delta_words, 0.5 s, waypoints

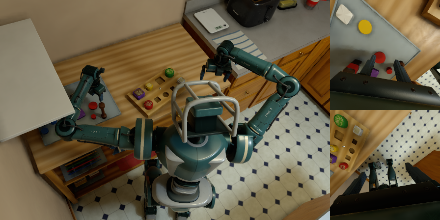R 342 1007 816, 0 100 1, 100 0 0, 110. L -257 1204 803, 1 100 2, 80 1 -60, 51. Base. Camera 1299, 8 85 52, 100 -10 0

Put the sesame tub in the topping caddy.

R right 0 L left 169 up 1 near 92 ccw 4 B500500500
